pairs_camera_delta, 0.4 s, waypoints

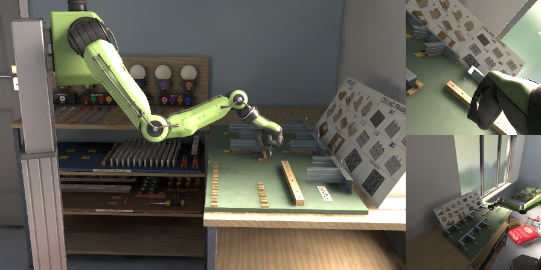R 235 57 1526, 12 97 21, 99 -12 0, 0, tips 18 38 106, 19 52 107, 7 44 67, -10 41 60. Base. Camera 579, 0 -96 -28

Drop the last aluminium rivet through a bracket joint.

position x=+0 y=+0 z=+0 thumb thumb_x=+0 thumb_y=+2 thumb_z=+0 index index_x=+0 index_y=-1 index_z=-1 middle middle_x=+0 middle_y=+0 middle_z=+0 ring ring_x=+0 ring_y=+0 ring_z=-1 | base forward=+0 left=+0 turn_left=+0.5
